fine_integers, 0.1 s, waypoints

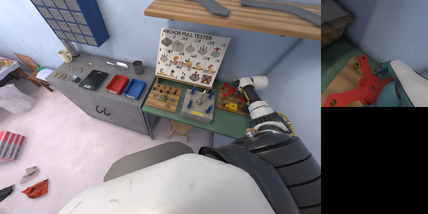R 400 -705 886, 0 -1 -100, 81 -59 0, 68, tips 15 5 124, 24 88 125, 6 87 125, -10 41 57, -22 41 51. Base. Camera 57 -28 1537, 50 -15 -85, -30 -95 0
39969,-70521,88620,27957,14185,-37,6752,1524,513,12432,2406,8781,12535,555,8749,12501,-995,4140,5654,-2151,4071,5135,0,0,0

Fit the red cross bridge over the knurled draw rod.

39712,-68618,98643,29075,11252,-815,5292,1635,3447,12140,2288,7245,12442,639,7226,12215,-1014,4357,5537,-2091,4016,5187,-10,-30,5
